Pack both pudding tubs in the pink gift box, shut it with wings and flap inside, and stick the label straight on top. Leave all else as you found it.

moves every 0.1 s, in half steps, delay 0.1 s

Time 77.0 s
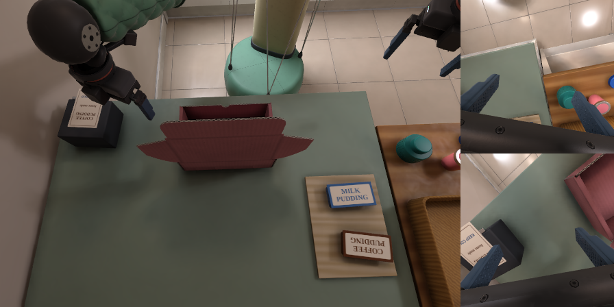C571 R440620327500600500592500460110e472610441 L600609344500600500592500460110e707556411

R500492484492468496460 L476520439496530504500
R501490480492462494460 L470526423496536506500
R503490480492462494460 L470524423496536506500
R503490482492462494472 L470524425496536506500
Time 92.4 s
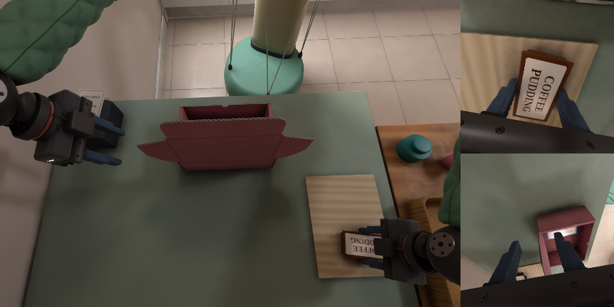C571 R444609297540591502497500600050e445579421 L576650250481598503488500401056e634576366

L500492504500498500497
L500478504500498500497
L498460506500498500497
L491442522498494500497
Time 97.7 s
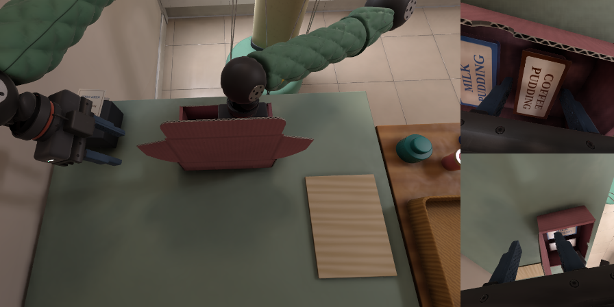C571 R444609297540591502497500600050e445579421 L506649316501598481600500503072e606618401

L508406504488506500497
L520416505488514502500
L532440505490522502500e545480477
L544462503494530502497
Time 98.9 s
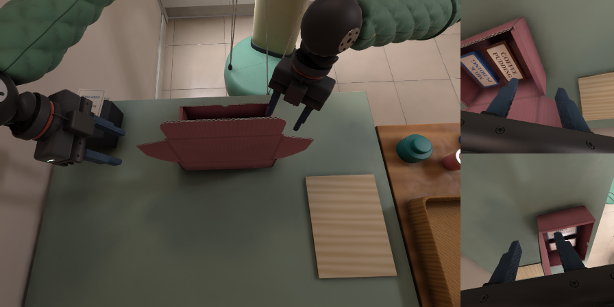C571 R444609297540591501497500600050e445579421 L530622318481595473584502447057e643607397

L548482499498540504500
L542482493498540502497
L534480487498538502500
L525478481498538504500
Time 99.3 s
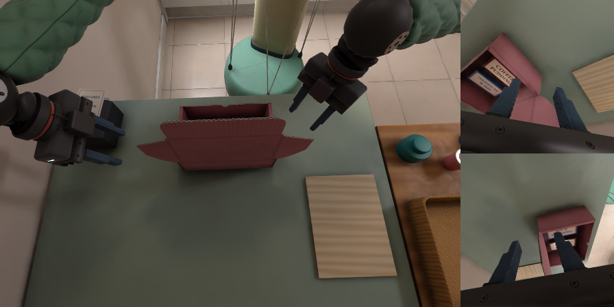C571 R444609297540591501497500600050e445579421 L541620317472594479566503424051e657600397

L519478477496540504500
L511476470496540502500
L507474464498540502500
L503474462498538502500
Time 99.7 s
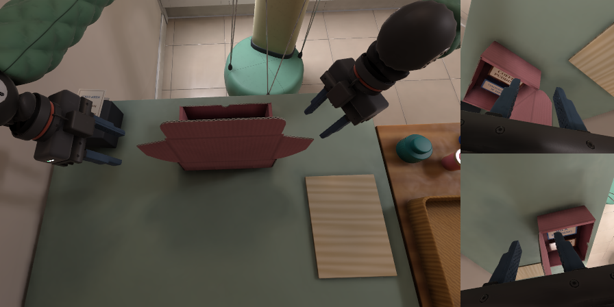C571 R444609297540591502497500600050e445579421 L545616313466593485544502410051e663593394

L503474462496538502500
L503474464496538504500
L505476466498536504500
L503484478498524502500
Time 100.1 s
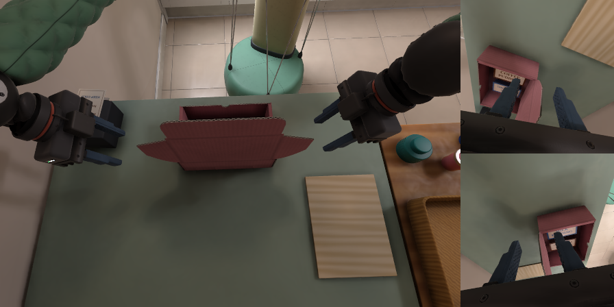C571 R444609297540591502497499600050e445579421 L546611303460592495514501401051e661587387

hold
hold
hold
L500496504
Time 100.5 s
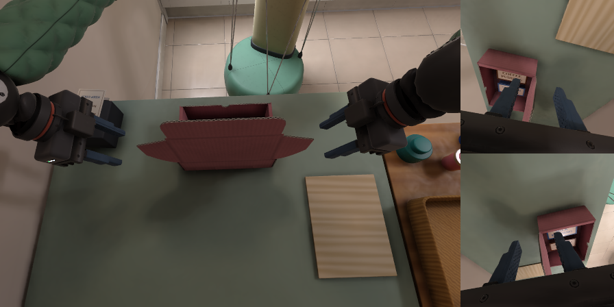C571 R444609297540591502497500600050e445579421 L546610300459591499503500400051e660586385

hold
R518498503 L484498502
R548502501 L458502499
R568506502500500500460 L440506500500500500460
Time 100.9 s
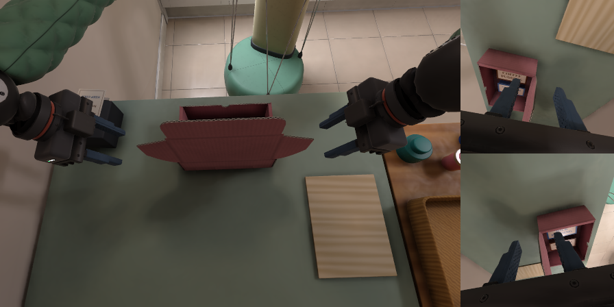C571 R445609297540591501497500600050e446580421 L545610300459591499503500400051e659586385

R568508504500500500460e544502485 L438506500500500500460
R550506506500500500460 L452504503500500500460
R526500505500500498477 L478498503498500500461
hold
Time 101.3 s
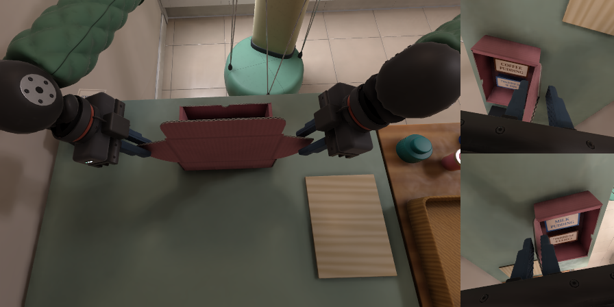C571 R458612297540591502497499600003e453584421 L534612299459591499503500400017e650588382

hold
L498496502
R498496504 L498496502
R498496506500508500500 L498496506500492500500
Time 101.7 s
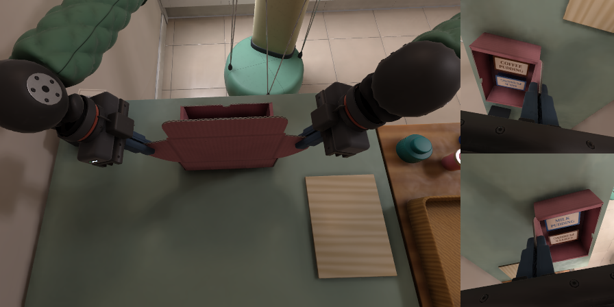C571 R459611297540592501498500600002e454584421 L533611299459591498503500400002e650588381

R500496512500524500500 L498496512500476500500
R501496518500536498500 L497496518500464500500
R503496522498540498500 L497496520498460500500
R503496522496540498500 L495496520496458500500
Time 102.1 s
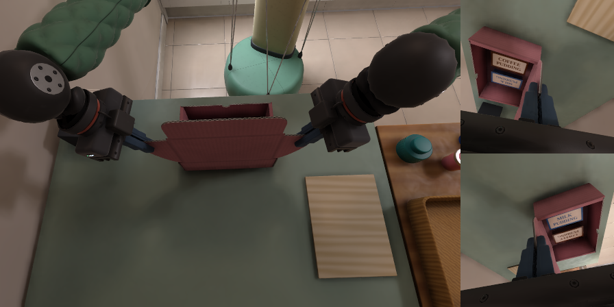C571 R459611299540591495512500599002e455590425 L533611301460591493518500402002e651590384

R503498520496540498500 L493498520496458500500
R503500518496540498500 L491500520496460500500
R505500518496542498500 L489500518496460500500
R507498518496542498500 L489500518496460502500
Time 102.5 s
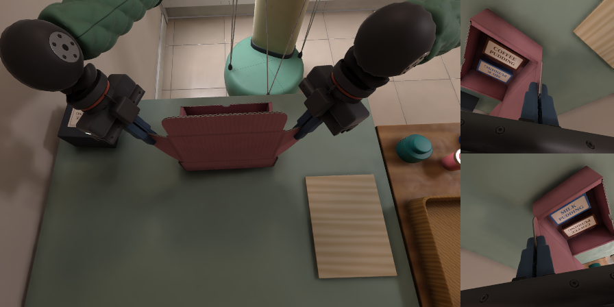C571 R459611302538591483537502593002e459600433 L532611304463591480543497410002e651594388

R509498518496540498500e539532523 L489500518496460502500
R509498520494540498500e543530523 L489500520494460502500
R509500520492540496500 L487502520492460502500
R509500518490538496500 L487500520492462502500
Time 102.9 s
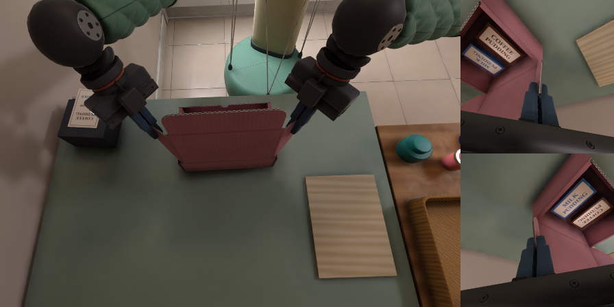C571 R461612306530589467566505575002e467609440 L530612308471589465570495429002e648600392

R509502518490538496500 L485502520492462504500
R511502518490538494500 L485504518490460504500
R511502518490538494500 L486504516490460506500
R514502516490538494500 L485504518490462506500
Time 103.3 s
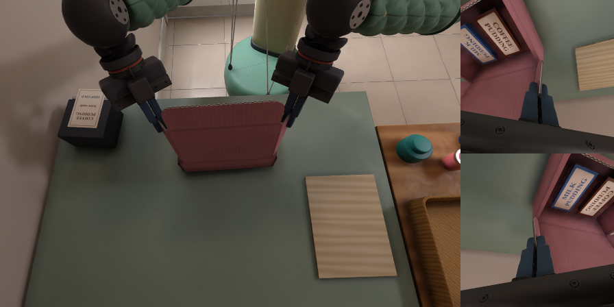C571 R463613310522586454585506553002e476617449 L528613311481586452588493452002e642607397

R512502516488538494500 L483506518490464506500
R514504516486538492500e525524533 L484506516488462508500
R514504516486538490500e509524538 L484508516486462508500
R510508516484536490500e495524544 L483510518484466508500
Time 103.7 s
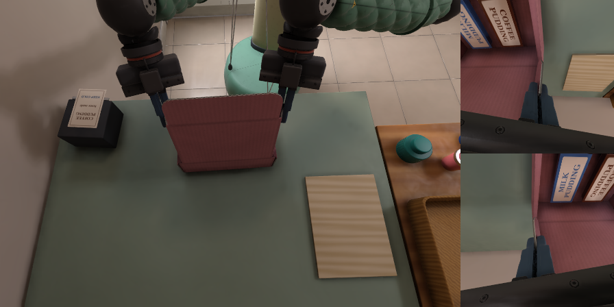C571 R466614312513582444595506530002e486623457 L526614314491582443597494476002e633614402

R510508516480532489500e503524546 L483510518480468509500
R509512520474528489500e494530558 L487516520476470509500
R509516522470524491500e506532566 L489520522470476509500
R505520524464516493500 L493524524466486507500
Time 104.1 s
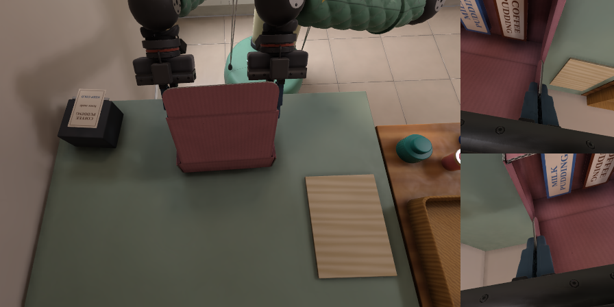C571 R468617316502571430600499502002e486629468 L522616317503571430600500504002e626620409

R503524522462506495500 L497528522462494503500
R501528520458500499500 L499530522460500499500
R497530520458498501500 L499534520460502495500
R495532518460496503524 L500534516462504495500
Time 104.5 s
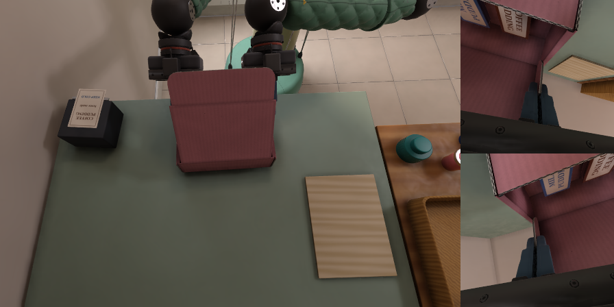C571 R470622320499550413600495496002e489636486 L521621321506550413599505510002e630624418

R496528514462494503500 L502532514464506493500
R496522510472496503500 L502526512472504493500
R496508506 L500514506486502498500
R500500502496500500500
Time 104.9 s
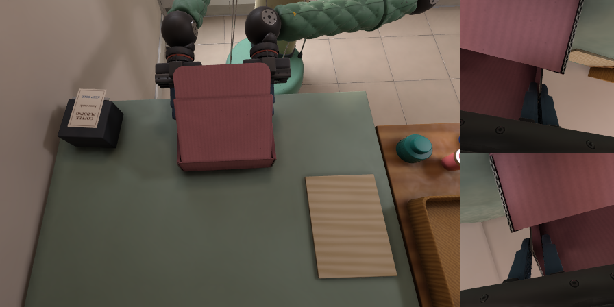C571 R469628323502526403600497501026e483639499 L522628324505526403600503506002e636625423

hold
hold
hold
hold
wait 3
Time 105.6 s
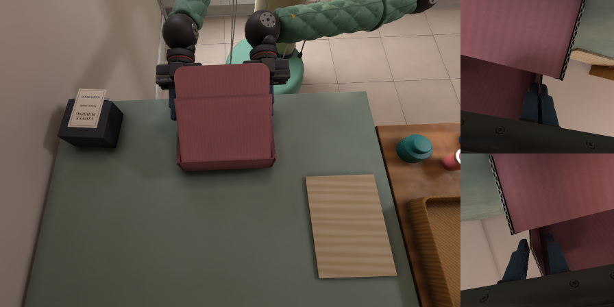C571 R469629323502524403600497501026e482639499 L522628324504524403600503505002e636625423

hold
R499490534
R498480566
R497466588504500500500
R499450588510500500500
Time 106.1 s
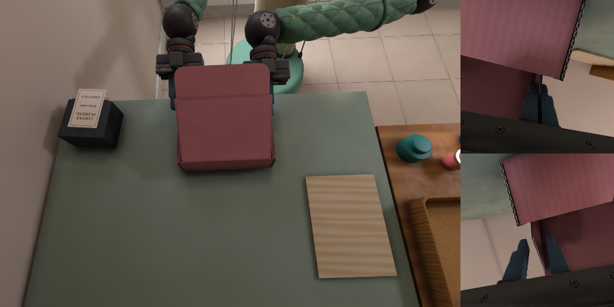C571 R469627329501524403600497501026e482640505 L522628324504524403600503505002e636625423

R502434576518498503500
R502420560528498503540e506498486
R509410540534498501540
R519412521538498501540
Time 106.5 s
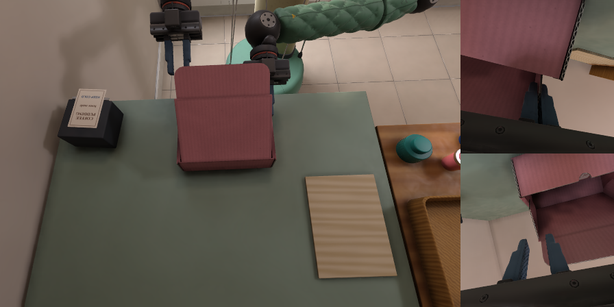C571 R469614345502537407600498501026e484641512 L522628324504524403600503505002e636625423

R534418499540498503540
R549426481542500503521
R557452464540500501500
R560474452540498501500
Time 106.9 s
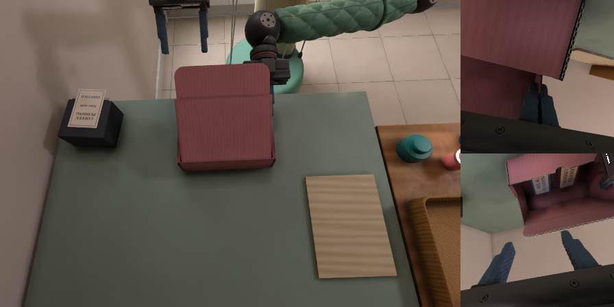C571 R477597345502564423600499502070e485637492 L522628324504524403600503505002e636625423

R556502450536498501500e501460390
R543520459530498501500e470466421 L500498502502500500524
R522532485518498501500e465484467
R506528508e482500501
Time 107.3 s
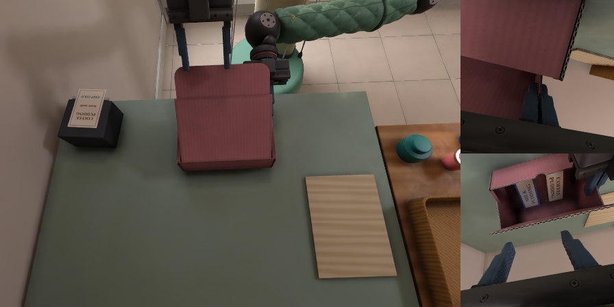C571 R488599335502580440600500503070e485630470 L522628324504524403600503505002e636626423

R502518516e498506510 L498498504
R502502510500500500500
hold
hold
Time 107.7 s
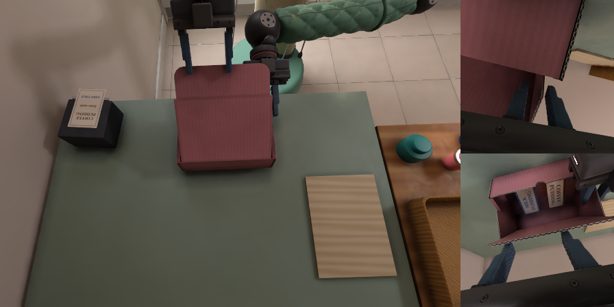C571 R488602336502581441600500503070e483631472 L522629324504524403600503505026e636626423

hold
R498498502
hold
hold
hold
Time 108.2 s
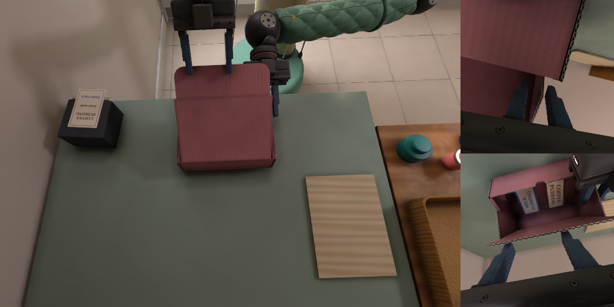C571 R488602336502581441600500503070e483630471 L522629324504525403600503505026e636626423

hold
L499490534e502500504
L500480564e508504516
L516474577e523504527
L536470567e539498525
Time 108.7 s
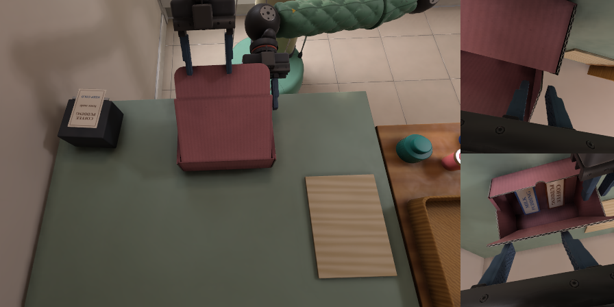C571 R488603336502581441600500503070e483630472 L522627330504525403600503505026e638626425

L565468542500500500500e566482516
R500502504 L584468513502502500500e582468505
R500518516 L574464488510508502500e580460488
R499538532 L553458474516512502500e565456470
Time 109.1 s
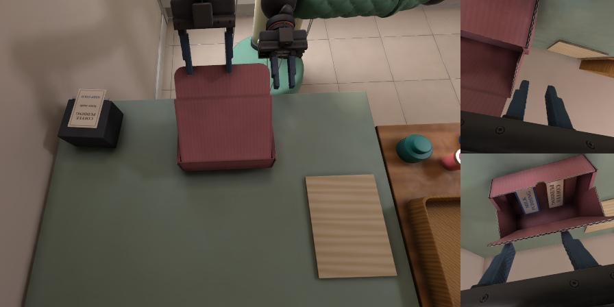C571 R488602336502581441600500503070e483630472 L534621339504525403600503504026e651623430

R497550540 L527454461524516505500e548454451
R495556540 L507452452528520507500e534450439
R495560536 L498452448530524507500
R497564532 L492454450532524507540
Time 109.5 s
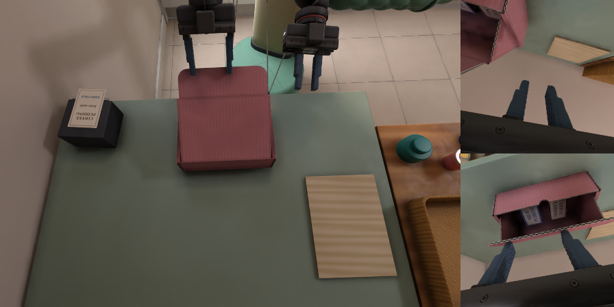C571 R488612343502581441600500503070e483634482 L542613331492540409600507494026e663613422

R499562524 L485464452532524507540
R499558518 L475472451532524507540
R500552514 L461484453532524507540
R498552512 L447492452532524507540
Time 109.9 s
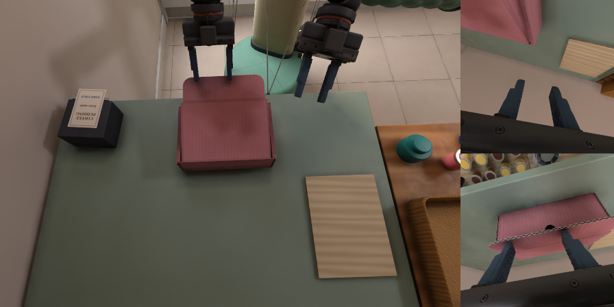C571 R488626348502581441600500503070e483638493 L539606320474559423597515479049e666603408

R498544506 L433502454532524507540
R498538502 L423510456534524507527
R498532498 L415518455534524507500
R498528496 L413522457532524507500
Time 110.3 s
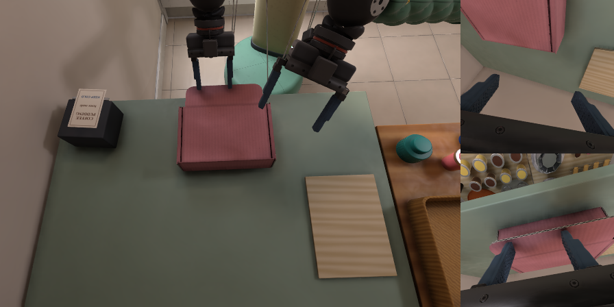C571 R488636348502581441600500503070e483639498 L526606309460573445591526467109e656599395

R498524494 L415526461530524507500
R500520492 L419530467530522507500
R500518492 L425534476530522507500
R500516492 L426540484530522507500
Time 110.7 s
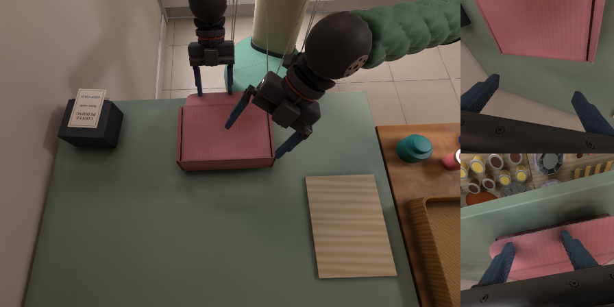C571 R488640347502581441600500503070e483639499 L510612301450580467584537461109e639597385

R498510496 L434548494528520507500
R498504500 L440550502526518505500
R498486508 L464532505516512502500
R498466516
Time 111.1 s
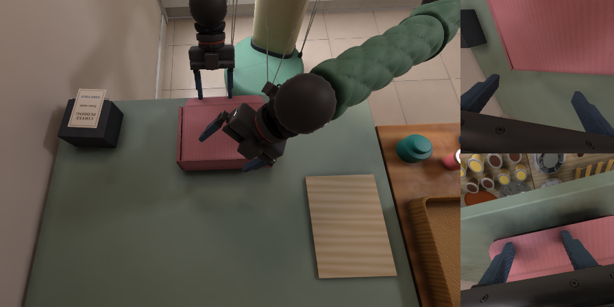C571 R488642346502580441600500503070e483639498 L495622298442581493576550458109e622598380

R499446518
R502430512
R500412502
R500406498498500500500
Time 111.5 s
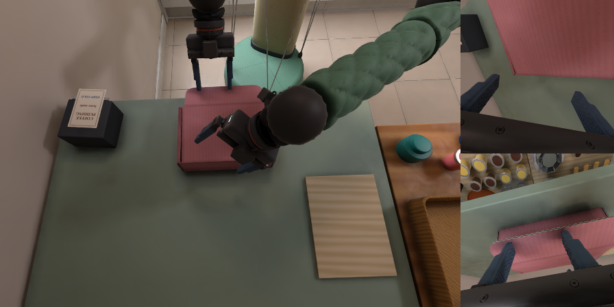C571 R488633348502581441600500503070e483639497 L492624298442581499574552457109e621598379

R504414502494500500500 L498498502
R512434512486500500500
R521464529476500499500
R525488541468500499500
